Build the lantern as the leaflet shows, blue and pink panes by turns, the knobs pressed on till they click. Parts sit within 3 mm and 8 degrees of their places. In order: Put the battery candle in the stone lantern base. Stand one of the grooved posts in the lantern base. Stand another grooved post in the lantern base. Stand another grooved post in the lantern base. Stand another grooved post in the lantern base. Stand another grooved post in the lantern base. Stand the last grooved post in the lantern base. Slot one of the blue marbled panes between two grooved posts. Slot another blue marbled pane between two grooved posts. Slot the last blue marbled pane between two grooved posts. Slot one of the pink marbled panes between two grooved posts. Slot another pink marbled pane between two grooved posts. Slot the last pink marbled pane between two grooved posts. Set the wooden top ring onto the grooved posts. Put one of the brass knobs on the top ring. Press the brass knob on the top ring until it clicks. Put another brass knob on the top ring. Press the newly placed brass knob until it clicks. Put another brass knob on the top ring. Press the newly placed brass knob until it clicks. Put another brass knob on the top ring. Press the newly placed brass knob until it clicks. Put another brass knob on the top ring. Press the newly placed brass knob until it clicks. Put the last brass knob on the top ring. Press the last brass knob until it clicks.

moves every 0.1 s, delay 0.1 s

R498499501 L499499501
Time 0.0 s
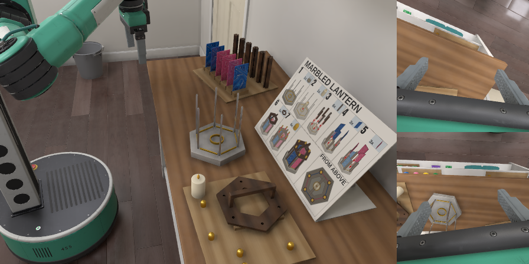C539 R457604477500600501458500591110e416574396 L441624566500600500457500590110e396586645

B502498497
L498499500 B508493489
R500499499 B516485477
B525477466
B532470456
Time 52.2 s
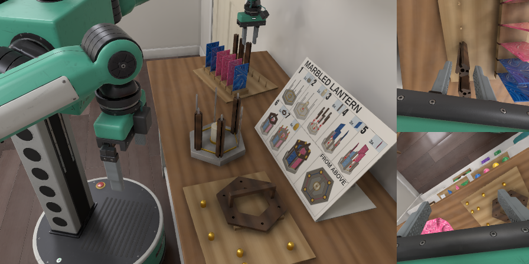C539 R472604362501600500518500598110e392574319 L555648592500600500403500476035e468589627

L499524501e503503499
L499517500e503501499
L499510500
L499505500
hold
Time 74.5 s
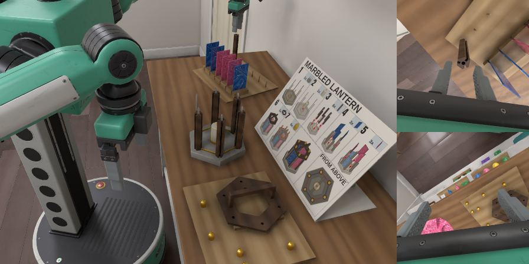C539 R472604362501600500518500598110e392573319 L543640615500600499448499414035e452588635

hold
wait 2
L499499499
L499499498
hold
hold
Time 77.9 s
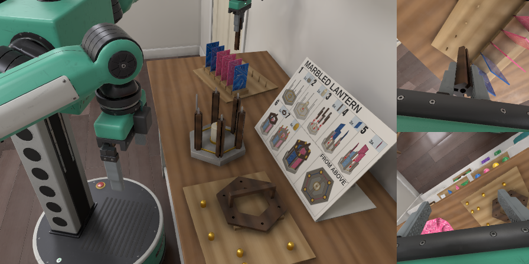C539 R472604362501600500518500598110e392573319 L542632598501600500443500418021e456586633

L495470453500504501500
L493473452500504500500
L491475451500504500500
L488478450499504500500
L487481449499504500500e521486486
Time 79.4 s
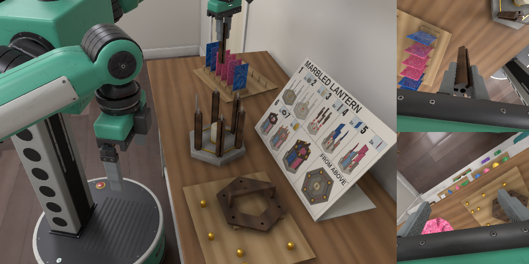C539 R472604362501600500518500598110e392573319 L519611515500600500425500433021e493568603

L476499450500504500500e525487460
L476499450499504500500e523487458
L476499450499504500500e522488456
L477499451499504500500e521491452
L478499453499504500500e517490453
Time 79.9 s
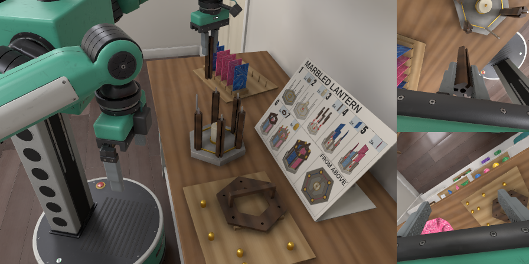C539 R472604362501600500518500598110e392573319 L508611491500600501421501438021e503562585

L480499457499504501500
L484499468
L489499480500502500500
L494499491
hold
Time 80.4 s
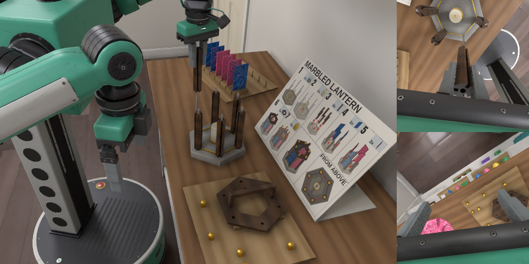C539 R472604362501600500518500598110e392573319 L501610473500600501418500443021e510558565

hold
hold
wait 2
L499500502
L499500503
hold
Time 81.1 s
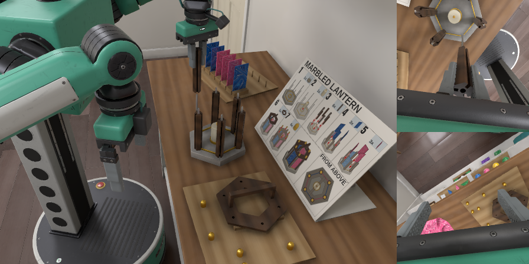C539 R472604362501600500518499598110e392573319 L500611473500600501418500443021e510558565

hold
L499499502
hold
L499502501
L499507501
L499511501
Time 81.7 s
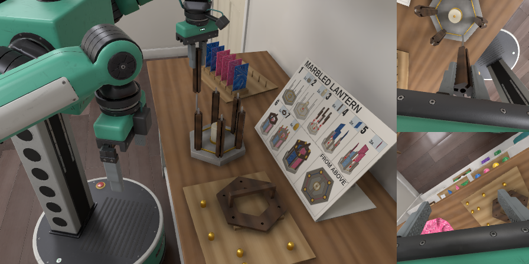C539 R472604362501600500518499598110e392573319 L500612473500600501418500443021e510559565

L499513501
L499519501
L499528501
L499537502
L499543502
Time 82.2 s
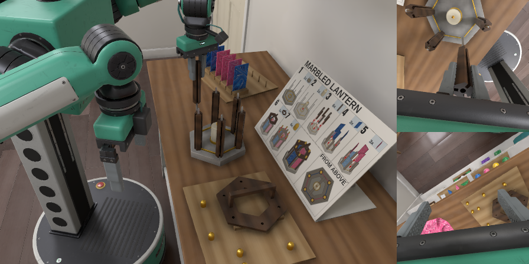C539 R472604362501600500518499598110e392573319 L500623473500600501418500443021e512564564

L498547502499500500500e506524499
L498548501e506525497
L498543501e505524497
L498536501e504521497
L498526501e502513496
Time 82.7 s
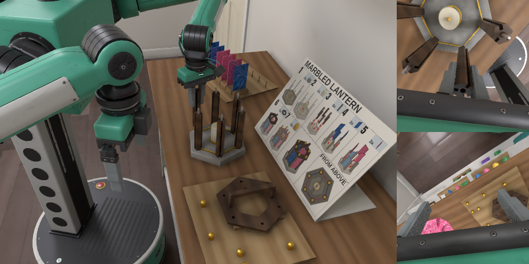C539 R472604362501600500518500598110e392573319 L500647473500600500418500443021e515576563

L498516501e502509499
Re503500500 L498509501500500500510
L498503501500500500509
hold
hold
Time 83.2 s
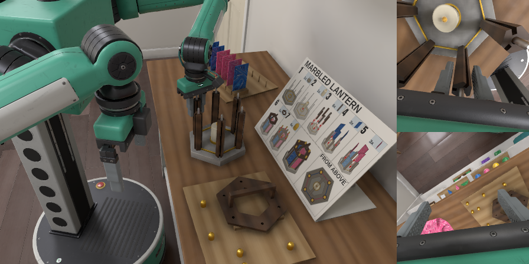C539 R472604362501600500518499598110e392574319 L500654473500600500418500443030e516581563

hold
hold
L500490501
L500479501
L499465501
L499456501
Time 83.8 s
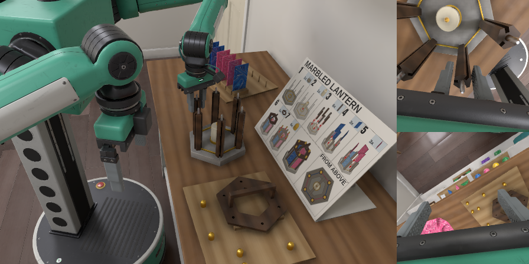C539 R472604362501600500518500598110e392574319 L500648473500600500418500443030e515579563

L500452502500499500500e494473503
L501456504500496500497e493474505
L506470513500490500500
L512484523500485500500
L517495531500482500500
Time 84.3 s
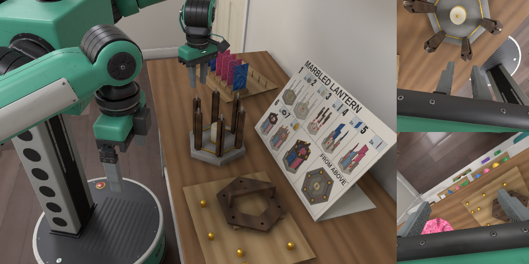C539 R472604362501600501517499598110e392574319 L503627478500600500426500433027e511567570

L519499534500481500500
L520501535500481500500
L520502535500481500500
L519503535501482500500
L519504535501482500500e485502529
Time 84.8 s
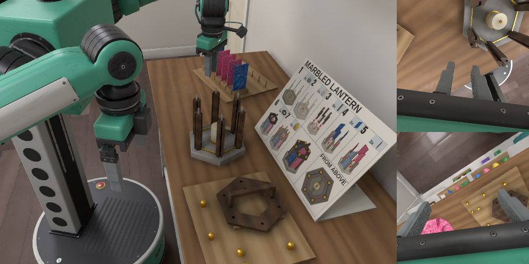C539 R472604362501600500518499598110e392574319 L513628496500600500453500412027e504569588

L519504534500481500500
L519504534500481500500
L519506535500482500500
L519507534500482499500
L519507534500482499500
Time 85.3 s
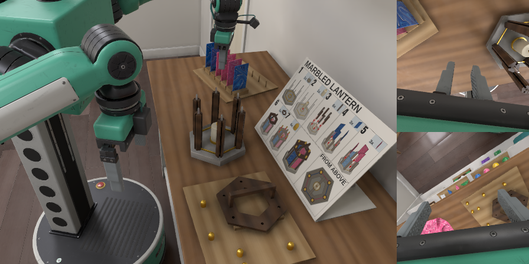C539 R472604362501600500518499598110e392574319 L523631512499600500483499402027e497572599

L519507534501481500500
L519508534501481500500
L519509533500482500500
L518510533500482499500e488505513
L518511533500481499500e487504514
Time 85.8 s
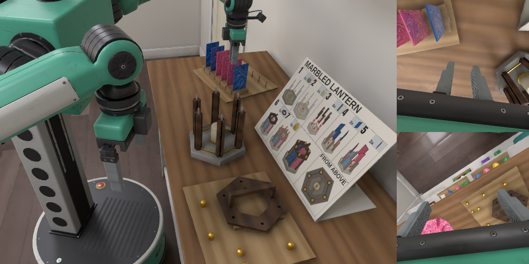C539 R472604362501600500518499598110e392574319 L533636529499600500516500401027e489576610

L518511533500481499500
L518511531500483500500
L514510526501486500500
L510507519501489500500
L505503509
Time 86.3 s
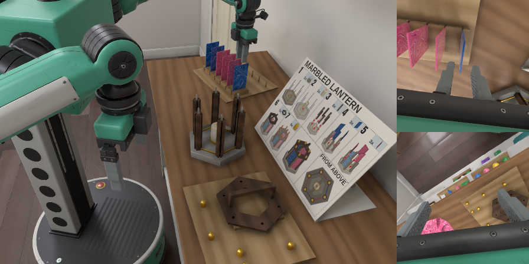C539 R472604362501600500518500598110e392574319 L542642545500600500545500411027e483579616

L501500503
L499499500500500499500
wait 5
L499499500
hold
hold
L498505500
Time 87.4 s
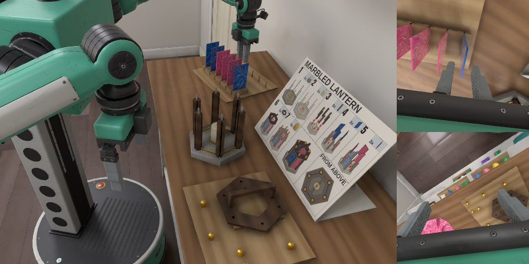C539 R472604362501600500518500598110e392574319 L543642546500600500548500412027e483580616

L497513501
L497522501
L498527501
L498527500
L499523500e504506497
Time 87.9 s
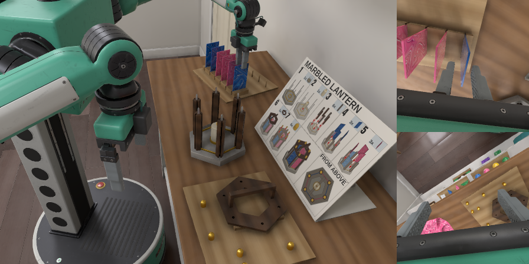C539 R472604362501600500518500598110e392574319 L542652546500600500548500412027e483584616

L499517500e503503498
L499510500e503501497
L499504501
hold
hold
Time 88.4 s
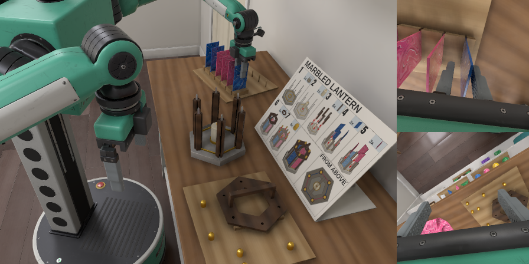C539 R472604362501600500518500598110e392574319 L542659546500600500548500412027e484585616

L499500500500500500472
hold
L499499500
hold
hold
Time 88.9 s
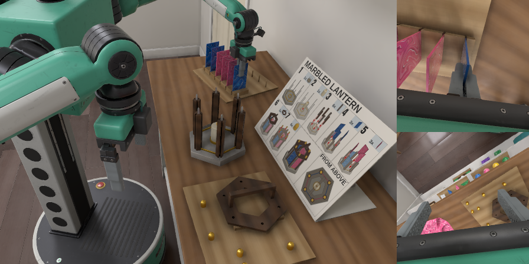C539 R472604362501600500517500598110e392574319 L542659546500600500548500412002e484585616

hold
L499491501
L499480501
L499466500
L499455499
L499449499
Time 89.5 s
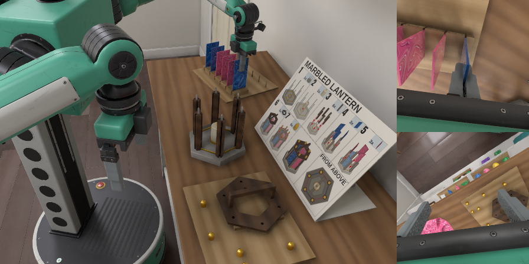C539 R472604362501600500518500598110e392574319 L542649546500600500548500412002e482581617

L499447497500499500500e500480497
L497448488
L495452478501498500500
L493461467501498499500
L493467459
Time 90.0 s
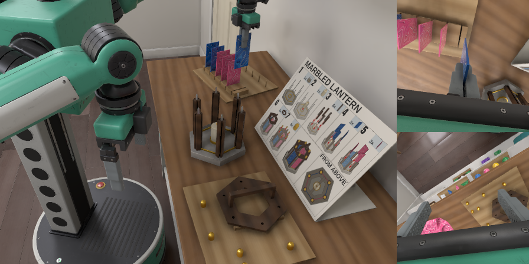C539 R472604362501600500518500598110e392574319 L541625541501600500550500413002e484573614

L491474454500499499500
L490478452
L489482450500498500500e522481465
L490485450500498500500e521481463
L490487449500498499500
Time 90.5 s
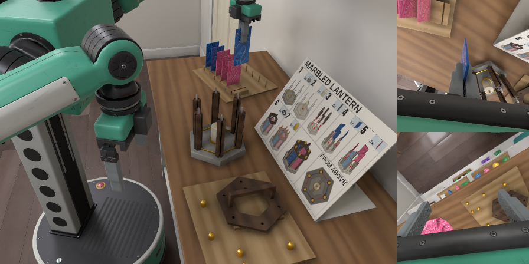C539 R472604362501600500517500598110e392574319 L537611514502600502552500415002e497562595

L489490449
L489493448500499499500
L489495448500499499500
L489498448500498499500
L489501448500498499500e513491452
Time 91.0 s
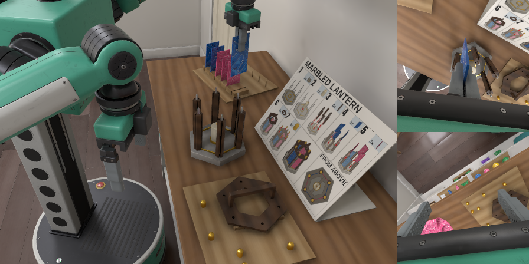C539 R472604362501600500517500598110e392574319 L532607486503600503554500416002e507556572

L489505449e511493451
L489506450500499499500
L490508452
L491508457500499499500
L493507468500499499500
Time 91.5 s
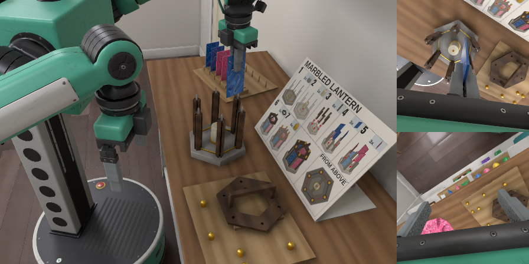C539 R472604362501600500517500598110e392574319 L527609461504600504556501417002e511554551

L495504480
L497501491
L498500498
hold
hold
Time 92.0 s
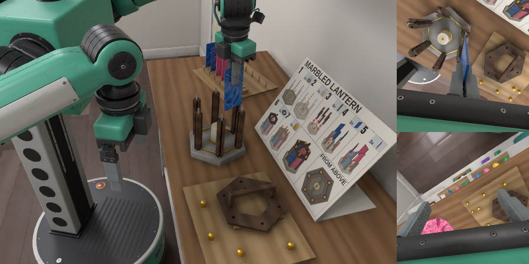C539 R472604362501600500517500598110e392574319 L526612451505600504557500418002e512554541

hold
hold
L499499502
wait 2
L499498502
hold
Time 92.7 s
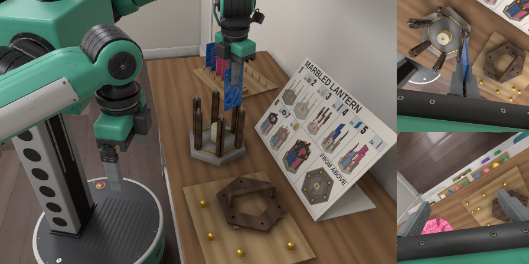C539 R472604362501600500518499598110e392574319 L526612451505600504557500418002e512554541

hold
L499506501
L499512500
L499515501
L499513501
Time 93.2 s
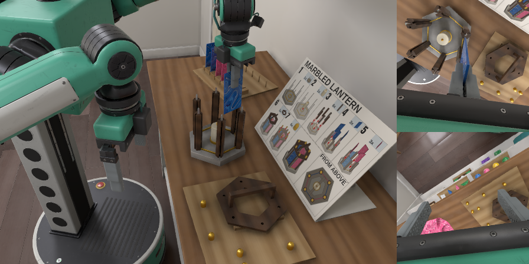C539 R472604362501600500518499598110e392574319 L526615451505600504557500418002e512555541

L499510501
L498506500
L497504500
L497504500
L498504501
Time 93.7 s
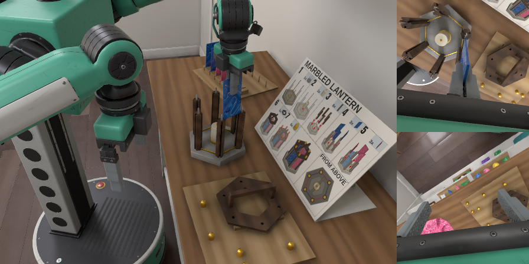C539 R472604362501600500517500598110e392574319 L525620451505600504557500418002e513558541

L498504501
hold
hold
hold
L501503503497501503500
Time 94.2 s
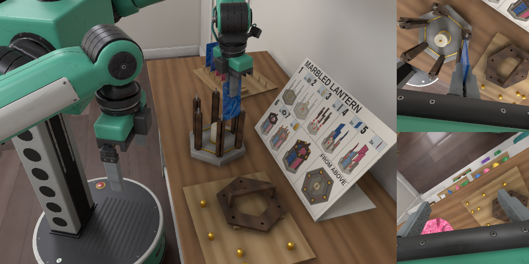C539 R472604362501600500517500598110e392574319 L525621451506600504557500418002e513558540

L503507504496501505500
L502513504
L501518503498500502500
L500527502
L500535501
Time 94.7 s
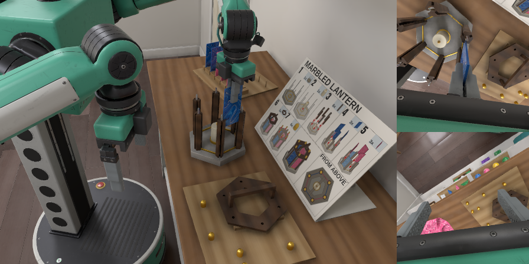C539 R472604362501600500518499598110e392574319 L526630452500600500556500417002e515565544

L499540501
L499540501
L498534502
L498527502
L499518501
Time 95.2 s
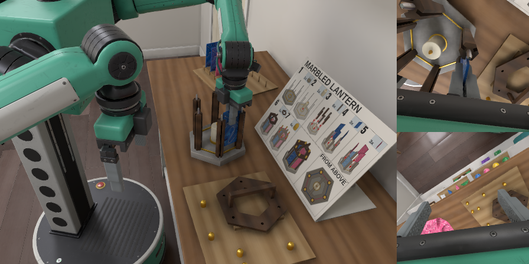C539 R472604362501600500518499598110e392574319 L526648452500600500556500417002e517574542

L499511501500500500511
L499505501
hold
hold
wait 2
L499490501
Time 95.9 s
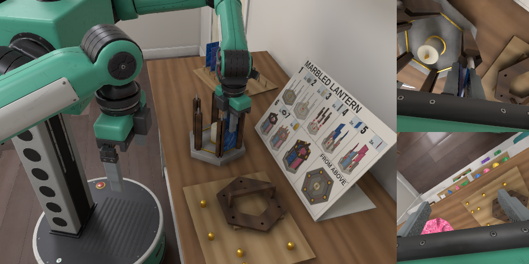C539 R472604362501600500517499598110e392574319 L526653452500600500556500417013e518577542

L499480501
L500466501e497481500
L500458504500500500514
L499458514
L498467528500501500500
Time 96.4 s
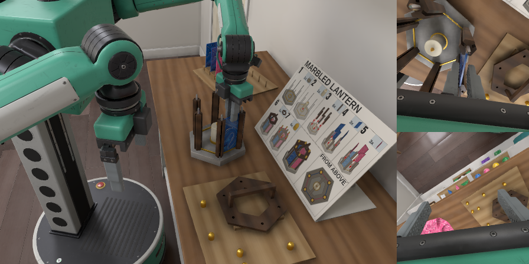C539 R472604362501600500517499598110e392574319 L526638453500600500556500417026e516568545

L498480542
L498490552500501500500
L498495556
L497495556501501500500
L497496555501502501500
